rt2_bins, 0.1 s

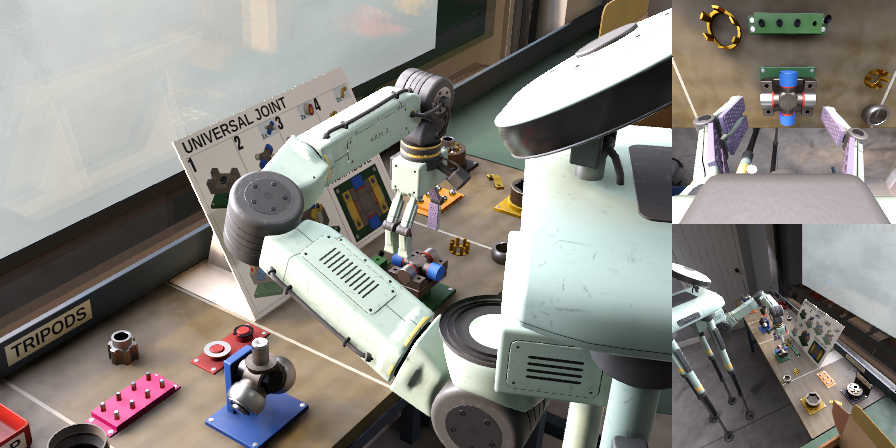R 369 -458 125, 0 -1 -100, -43 -90 0, 94. Base. Camera 236 847 876, 18 -86 -49, -98 -20 0

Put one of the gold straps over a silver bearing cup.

0 139 141 133 128 128 127 98 128 128 128
